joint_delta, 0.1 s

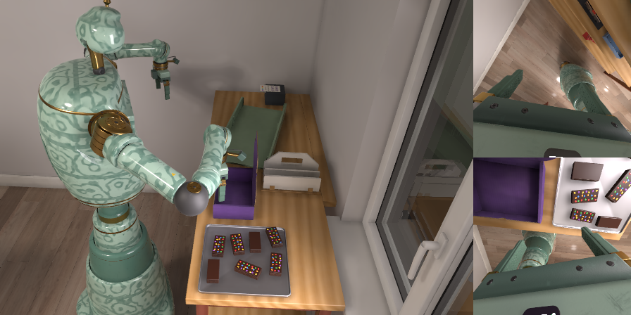R joints 71 58 -75 126 116 -114 103, 362 -242 194, 0 0 -100, 0 -100 0, 110. L joints -35 77 39 121 121 -118 72, 303 468 219, 0 0 -100, 17 -98 0, 110. Torso joints 437. Base. Camera 46 -1289 1129, 28 76 -59, 95 -32 4

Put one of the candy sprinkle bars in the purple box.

R493505504500495503478500 L500500500500500500501500 B500500500
